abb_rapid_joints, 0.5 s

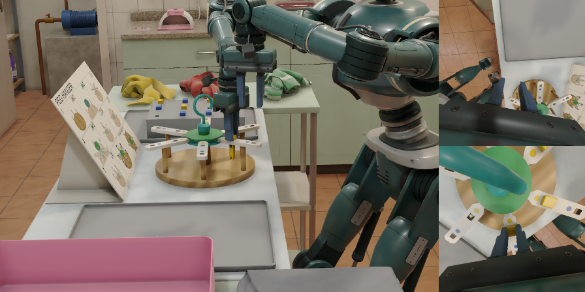R joints 99 30 -103 109 -86 80 -53, 413 -86 114, 1 0 -100, -76 -65 -1, 17. L joints 102 34 -83 99 -77 102 -60, 441 123 258, 0 0 -100, 80 -60 0, 30. Torso joints 383. Base. Camera 1038 1613 697, -31 -89 -32, -94 34 -3
T_ROB_R: MoveAbsJ [98.5,30.2,-102.9,108.6,-86.3,79.6,-53.0], vmax, fine, tool0;
T_ROB_R: g_MoveTo 16.7;
T_ROB_L: MoveAbsJ [102.4,33.9,-82.6,99.5,-77.3,102.3,-59.6], vmax, fine, tool0;
T_ROB_L: g_MoveTo 30.2;
Set_torso [383.3];
Set_base [0.0,0.0,0.0];

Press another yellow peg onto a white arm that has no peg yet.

T_ROB_R: MoveAbsJ [98.8,30.4,-102.5,108.8,-85.8,79.8,-53.0], vmax, fine, tool0;
T_ROB_R: g_MoveTo 0.0;
T_ROB_L: MoveAbsJ [102.4,34.0,-82.5,99.6,-77.2,102.3,-59.5], vmax, fine, tool0;
Set_base [0.0,0.1,0.0];
